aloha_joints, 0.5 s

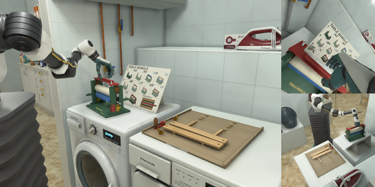R joints 57 7 49 -30 -88 46, 633 -398 1074, -13 -9 -99, 54 -84 0, 42, tips 15 18 124, 21 76 125, 3 76 125, -12 76 121, -27 77 110. Torso joints 443. Base. Camera -707 -462 1306, 96 -12 -26, -13 -99 -2
[0.996, 0.121, 0.856, -0.522, -1.529, 0.795, 0.44, 0.015, 0.018, 0.124, 0.021, 0.076, 0.125, 0.003, 0.076, 0.125, -0.012, 0.076, 0.121, -0.027, 0.077, 0.110, 0.443, 0.000, 0.000, 0.000]

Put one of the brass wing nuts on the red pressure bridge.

[1.083, 0.124, 0.886, -0.527, -1.625, 0.728, 0.44, 0.015, 0.018, 0.124, 0.021, 0.076, 0.125, 0.004, 0.076, 0.125, -0.012, 0.076, 0.121, -0.027, 0.078, 0.109, 0.443, 0.000, 0.000, 0.000]
